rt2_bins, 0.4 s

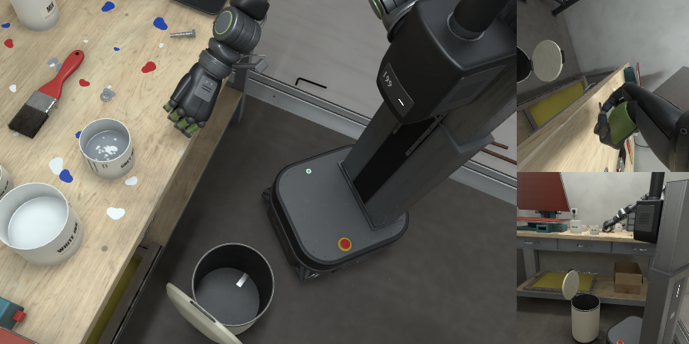R 536 -107 914, 44 -23 -87, 53 85 5, 2, tips 18 36 97, 22 57 96, 6 50 65, -12 47 58, -26 44 53. Camera 674 350 1736, -26 -34 -90, -91 39 12

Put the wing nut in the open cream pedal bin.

0 116 182 153 139 140 107 255 128 128 128 128 128 128 128 128 128 128 128 128 128 128 128
